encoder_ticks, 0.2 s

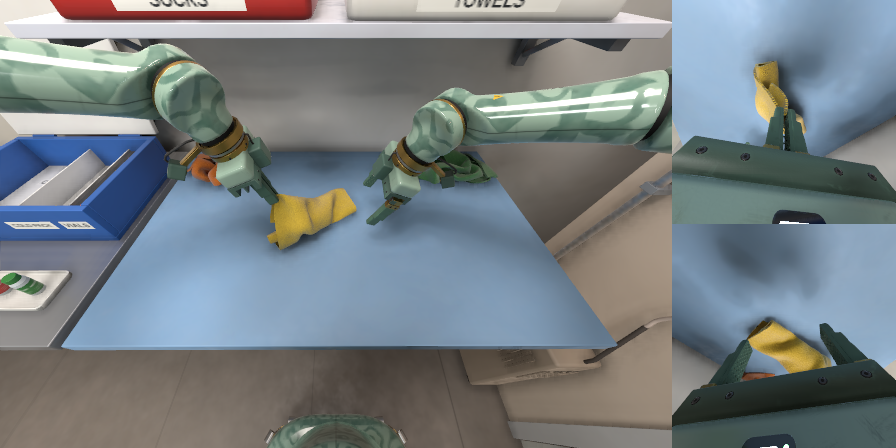R joints 122 33 -116 99 -86 55 -49, 568 -78 880, 14 41 -90, -99 0 -16, 95. L joints 134 39 -119 108 -88 66 -36, 534 128 925, 14 -28 -95, 97 21 8, 4. Torso joints 201. Base. Head 0 50. Camera 206 0 1229, 64 0 -77, 0 -100 0
3440,2427,732,3178,1066,2676,1494,95,3572,2491,693,3280,1045,2797,1638,4,201,0,0,2048,2048,2617

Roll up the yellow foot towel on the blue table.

3441,2426,731,3178,1065,2676,1495,95,3618,2507,726,3326,1046,2807,1648,0,201,0,0,2048,2048,2616
